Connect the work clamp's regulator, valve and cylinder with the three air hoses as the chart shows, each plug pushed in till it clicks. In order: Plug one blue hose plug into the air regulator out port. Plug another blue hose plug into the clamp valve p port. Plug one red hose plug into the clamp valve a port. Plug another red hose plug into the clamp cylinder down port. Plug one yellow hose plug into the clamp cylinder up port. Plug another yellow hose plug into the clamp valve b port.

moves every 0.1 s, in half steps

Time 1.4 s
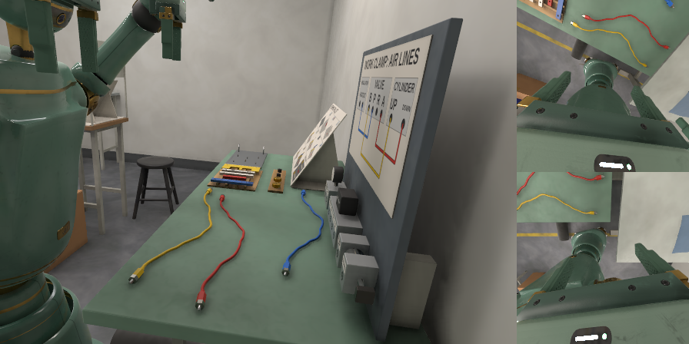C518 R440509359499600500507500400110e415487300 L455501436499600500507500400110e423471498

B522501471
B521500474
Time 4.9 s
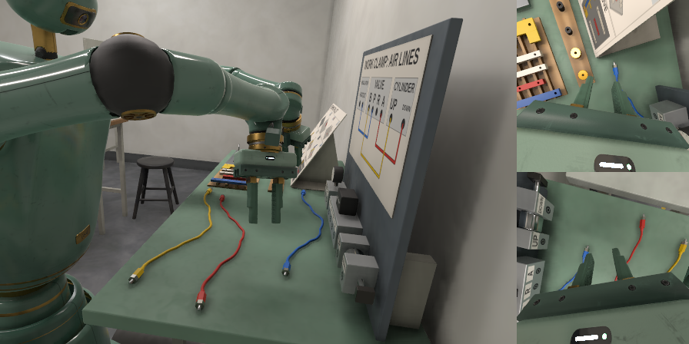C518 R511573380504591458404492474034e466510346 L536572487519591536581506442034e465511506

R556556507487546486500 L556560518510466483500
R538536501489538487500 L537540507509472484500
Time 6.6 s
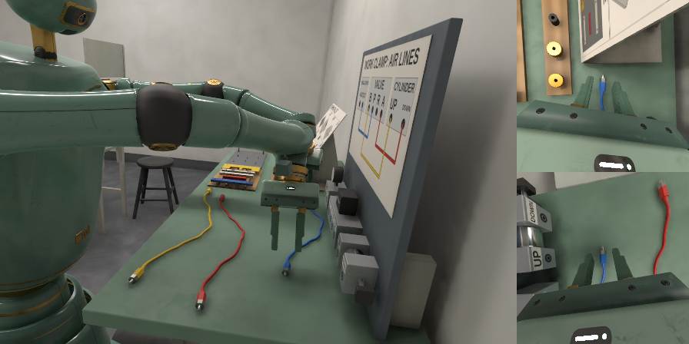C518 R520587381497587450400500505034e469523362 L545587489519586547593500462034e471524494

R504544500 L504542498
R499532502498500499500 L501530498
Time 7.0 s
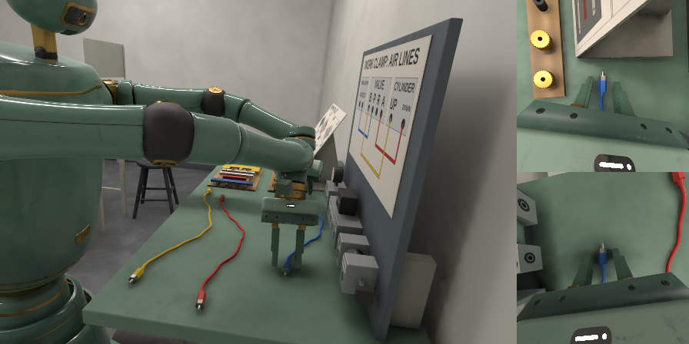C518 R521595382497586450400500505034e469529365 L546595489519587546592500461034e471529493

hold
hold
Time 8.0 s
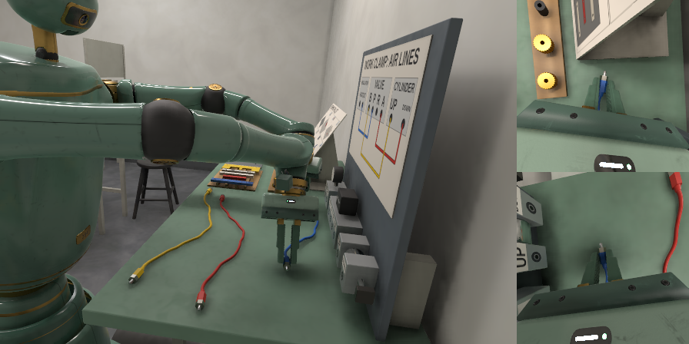C518 R521591381499586450400500503014e469526362 L546591489521587545591499458014e471525496

R467422506504464498500 L465424501496530500500
R468424512504458498500 L461426496494538499500
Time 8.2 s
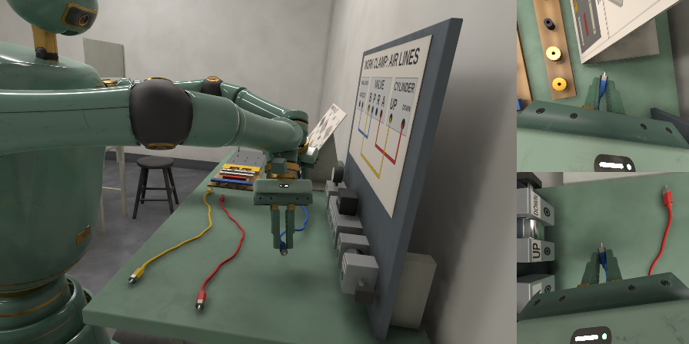C518 R518583382507587451401502489014e468518355 L543582489527587541586498448014e467519504

R477434517504456498500 L465436489494540499500
R491446525504454498500 L473448475494542499500
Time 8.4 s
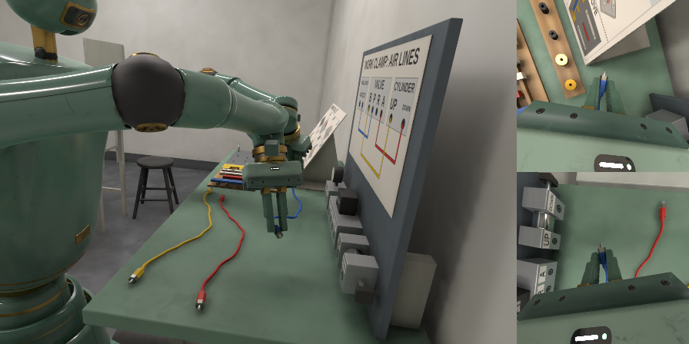C518 R515575384516588455404504472014e467512350 L539575488534587535577496436014e463514512

R500456532503454495500 L476458461495542497500
R507466541503454495500 L479466451495540497500
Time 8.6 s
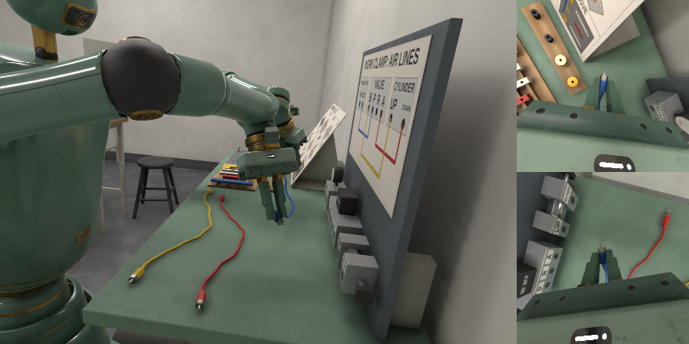C518 R515571386523588458408505460014e466508348 L537571485538588529568495427014e460512517

R513474546505454496500 L484474443495540497500
R519486552505452496500 L489486434494542499500
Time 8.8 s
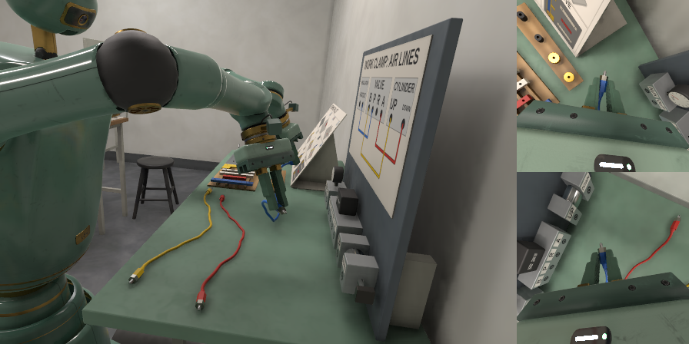C518 R517568392533588466420508441014e465507348 L534568478544588519553492415014e459511518

R527494554506452494500 L493494427494542499500
R532504557506454494500e508524507 L498504423493542496500
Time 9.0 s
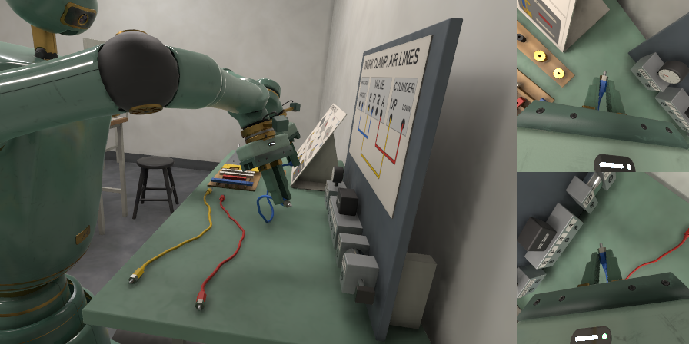C518 R519567397539588472429509430014e466508348 L534567472547588512542490410014e459511518

R535510559505454496500e509530512 L503512419493540496500
R541520558503454495500e509536512 L507520419493540496500
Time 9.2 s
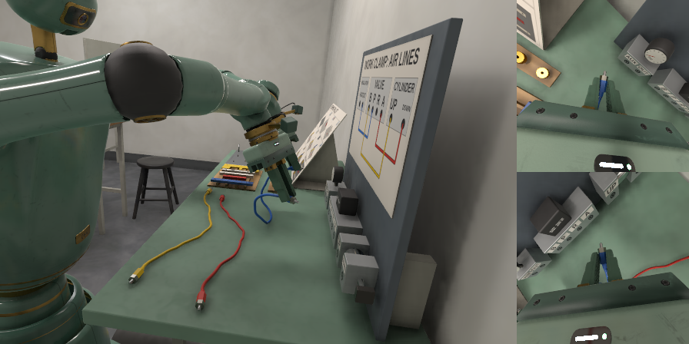C518 R522568403544588481442512419014e467511350 L534568464549587503527488405014e460513516

R544528553504454493500 L513528425495542497500
R545536542506454494500 L518536436495542497500
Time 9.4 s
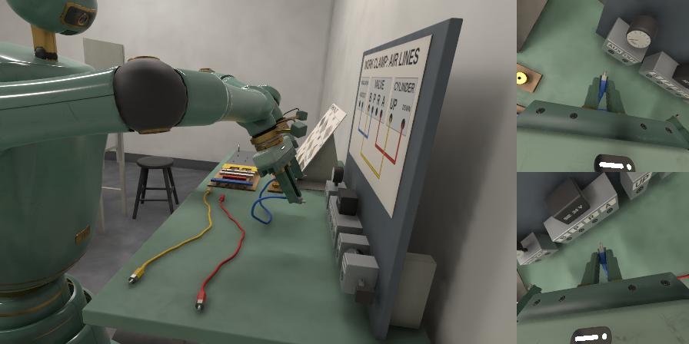C518 R528571411549587492461514409014e468515351 L535571453549587491508485401014e463516514

R540542530506456494500 L522540453493538496500
R532546516505468496500 L521544471495528497500
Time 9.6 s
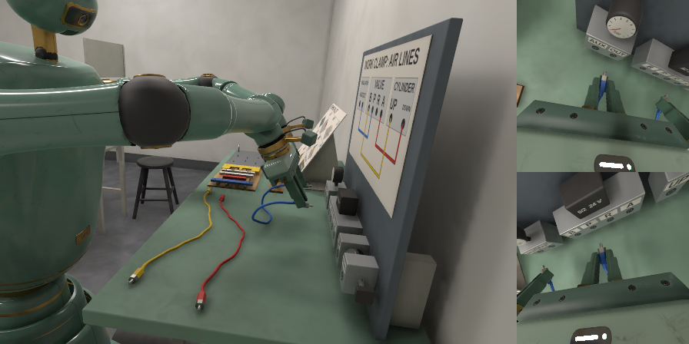C518 R533576414551586502478516404014e469520351 L538576447548586482493483402014e464521512

R522542506504482498500 L517542487497516498500
R512524500 L509524496
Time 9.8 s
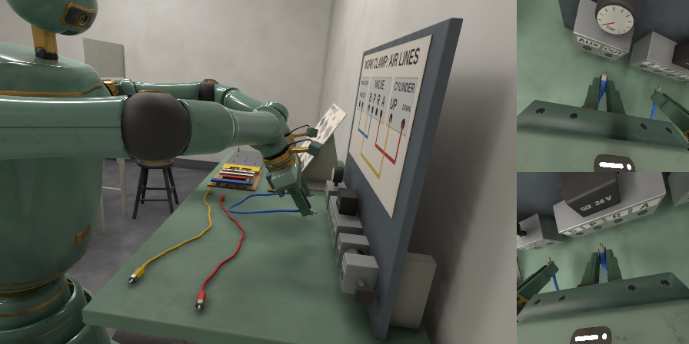C518 R536581415551586508485517403014e469524351 L540581445547585478486482403014e465524511

L501506498
R498498499
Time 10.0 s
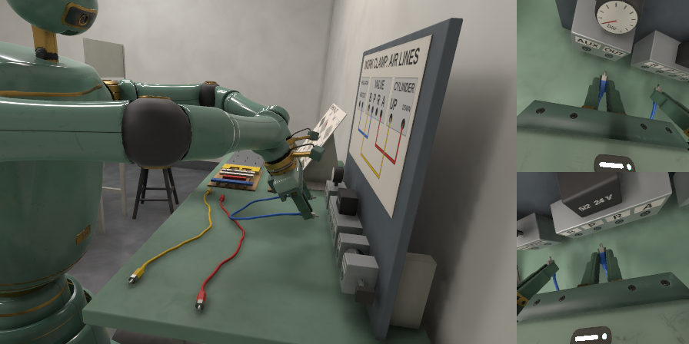C518 R536582415551585508486518403014e469525350 L541582445547585477485482403014e465525511

hold
R498500499500500500500
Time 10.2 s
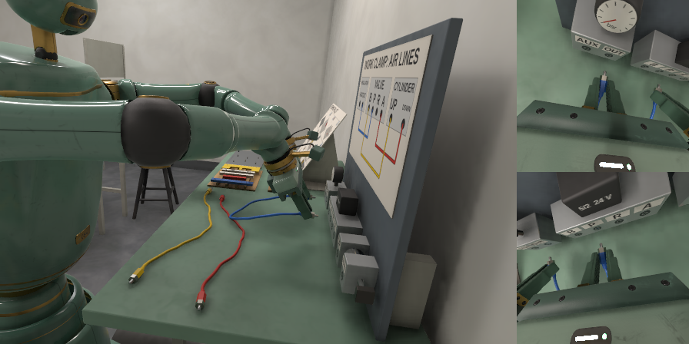C518 R536582415551585508486518403014e469525350 L540582445547585477486482403014e465525511

hold
hold
hold
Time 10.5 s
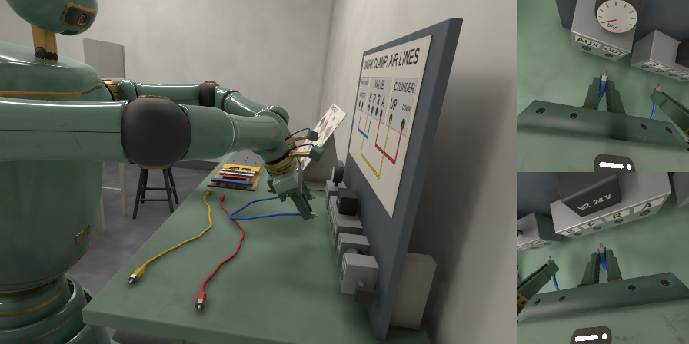C518 R536582415551585508486518403014e469525350 L540582445547585477486482403014e465525511

hold
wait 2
R519502499499498497500 L520498498500502500500
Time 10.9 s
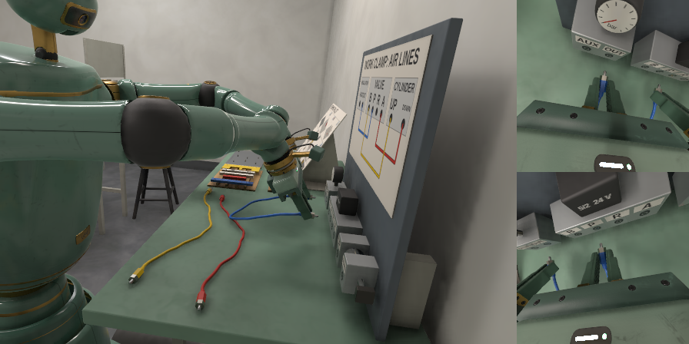C518 R537582415552585508486518403014e469525350 L541582445547585477486482403014e465525511

R538506498499494497500 L538500494502504501500
R535504499 L534502492
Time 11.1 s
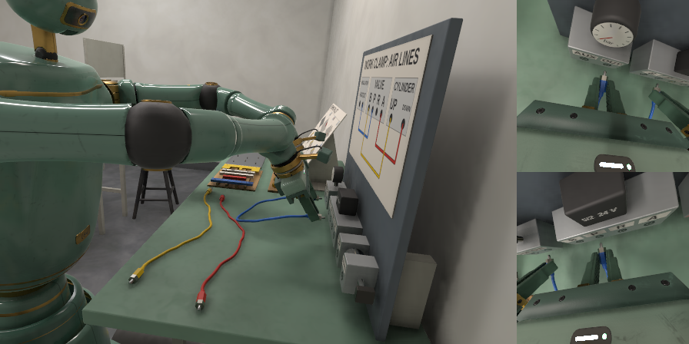C518 R540583415552585509488517402014e469526352 L545582444546585477484482403014e467526507

R523500497 L521498496
R513496498 L513496498
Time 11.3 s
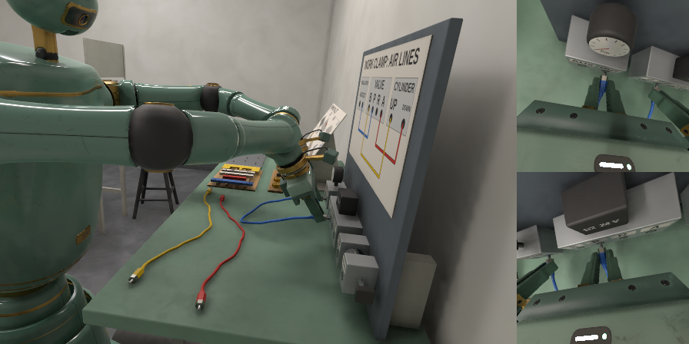C518 R543583415552585509489518402014e469527354 L547582444546586477484482403014e468526505

R513498498 L513498498
R517498498 L517498498
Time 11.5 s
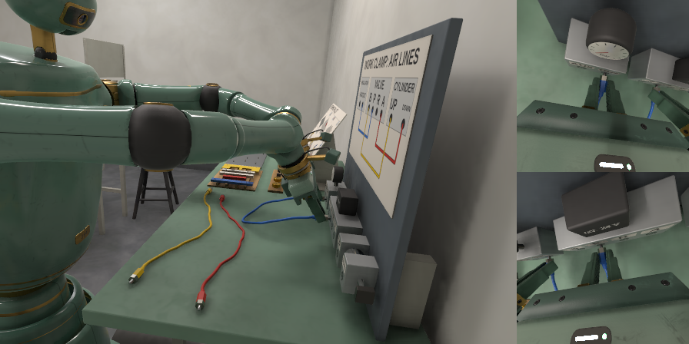C518 R544583414551585509488517402014e469528355 L548582444546586477484482403014e468526503

R517498498 L519498499
R520498498 L520498498
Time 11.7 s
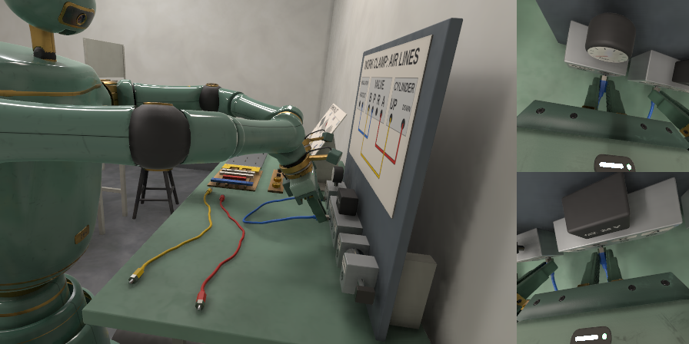C518 R545583414551586509488517402014e469528356 L549582443545586477484482403014e469527502

R522498498 L522500498
R517498498
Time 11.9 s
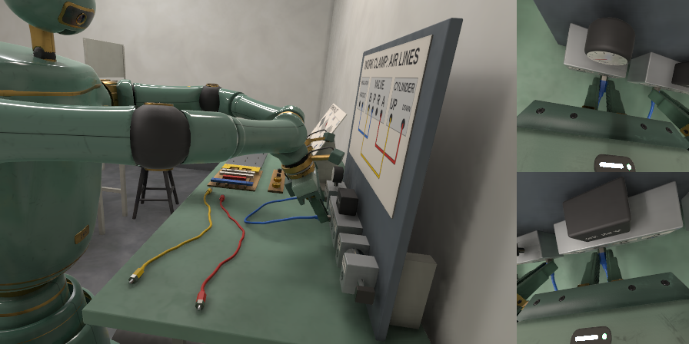C518 R546583414550586509488517402014e469528357 L550582443545586477484482403014e469527501

R514498499 L514500499
R507498499 L509500500
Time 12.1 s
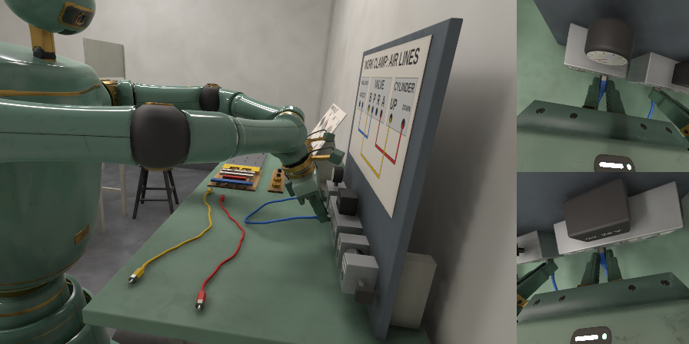C518 R546583414550586509488517402014e469528357 L550582443545586477484482403014e469527501

R502498501 L504500500
R499498502 L499498502
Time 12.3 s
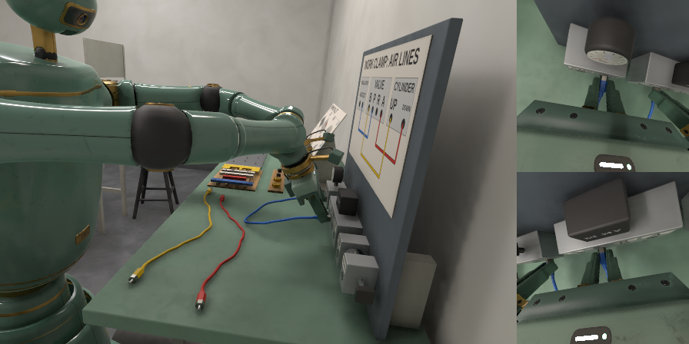C518 R546583414551585509488517402014e469528356 L550582443546586477484482403014e469526502

R496498502 L497498501
L497498501
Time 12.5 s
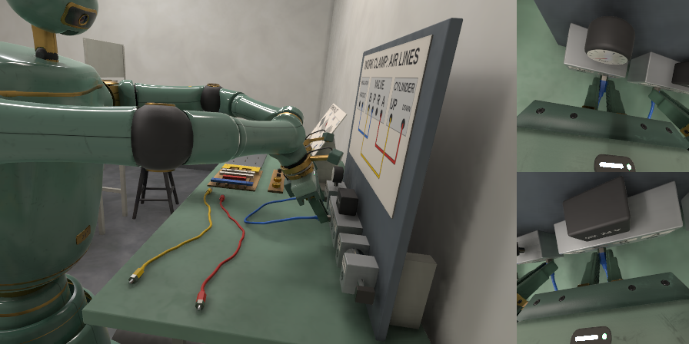C518 R546583414552585509488518402014e469528355 L550582443546586477484482403014e469526503

R497498501
hold
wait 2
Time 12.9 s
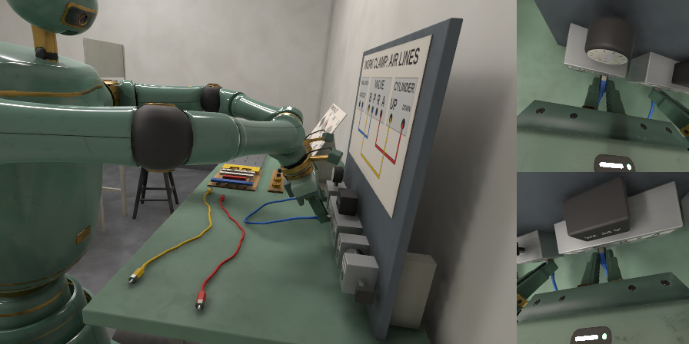C518 R546583414552585509488518402014e469528355 L550582443546585477484482403014e469526503

R496498500500500500516 L497498501500500500516
hold
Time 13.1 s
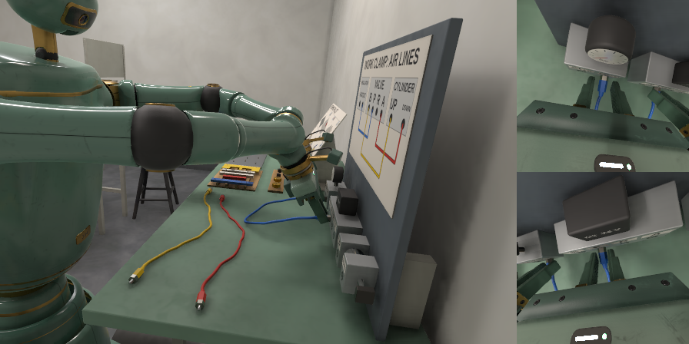C518 R545583414552585509489518402030e469528355 L550582444546585477484482403030e469526503

hold
hold
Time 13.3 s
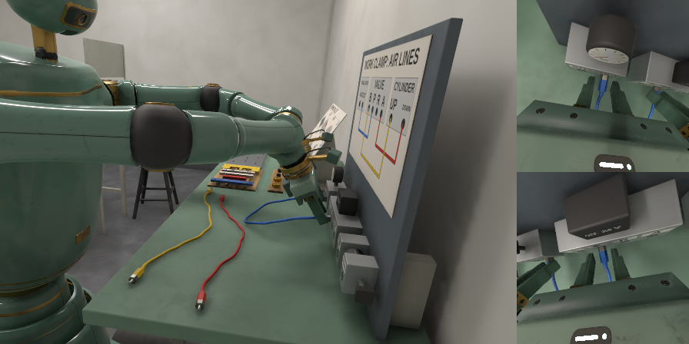C518 R545583414552585509489518402030e469527355 L549582444546585477484482403030e469526503

R500496500 L500496500500498500500
R499482497500508500500 L499484502500490500500
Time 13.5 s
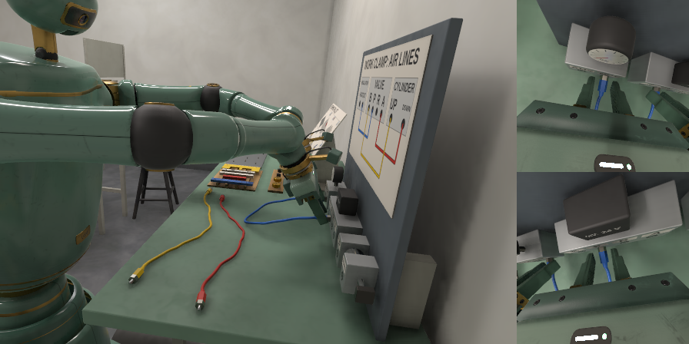C518 R545582414552585509488518402030e469527355 L550582444547586477486482403030e469526503

R497468494499518502500 L497470505502480501500
R488464481498530503500 L489466507503464502500
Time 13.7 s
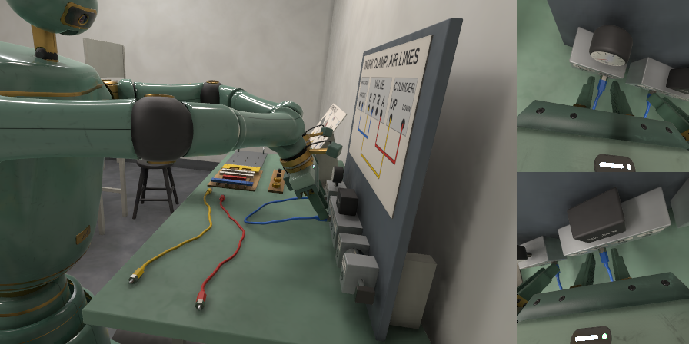C518 R545578413552585504479517404030e469525356 L549578445548586483495483402030e469524502

R476470466495540504500 L478468510504450505500
R460474438495544504500 L462474518504446505500
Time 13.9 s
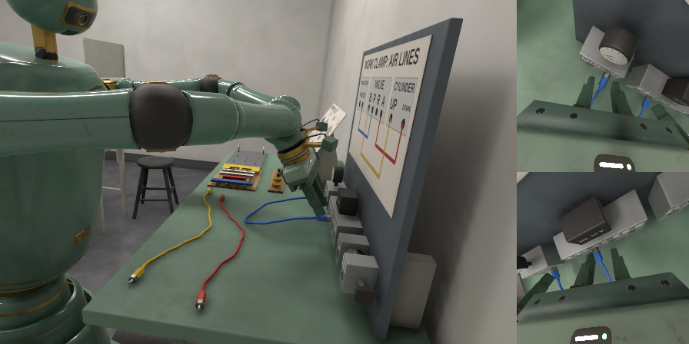C518 R542575409551586494464515408030e469521356 L546575446549587494515484402030e469520501

R442478412497544505500 L445478524505448503500
R431484399497540505500e487468419 L433484529505452503500
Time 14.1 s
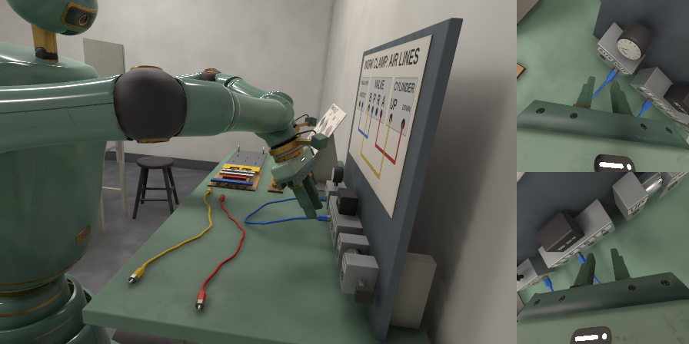C518 R535573398548587485449514415030e468517350 L540573449548587505534486407030e468515501

R426488396497536505500e481474413 L427488532504456505500
R421492397497536505500 L422494536504458505500
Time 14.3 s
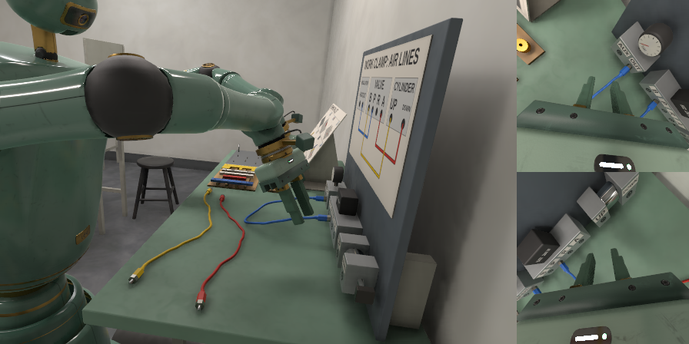C518 R527572387544587479438512422030e466514340 L532572452546588514549488414030e466512503

R417494400497536505500 L417496536504458505500
R412498404497538505500 L408498535504454505500
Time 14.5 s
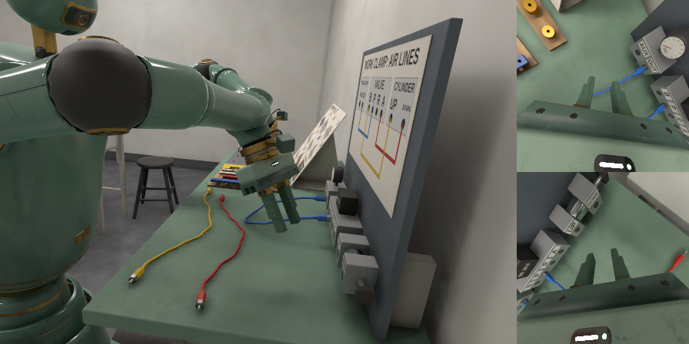C518 R518572376540587472428511431030e463511331 L523572456542588522562490423030e465509506

R407502408496542507500 L400500535506450506500
R403506419495546509500 L393506534506446506500
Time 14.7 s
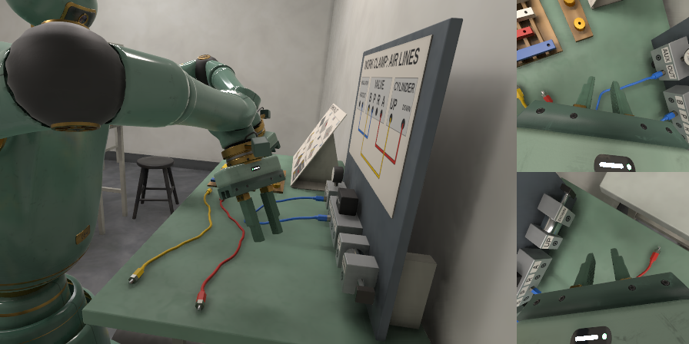C518 R508572366533588465418509444030e459509324 L512572460536588531576492436030e463506507

R402510433495546509500 L390510532505444507500e495496509
R406514451494546506500 L391514530505444507500e499504506
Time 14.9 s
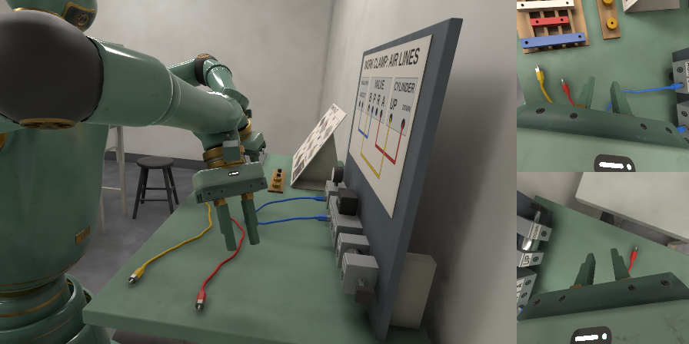C518 R497573360525588459409506458030e456507319 L500573463526588539588494453030e462505508

R413518467494548506500 L396520526505444507500
R429522483496548507500 L411524518505444507500
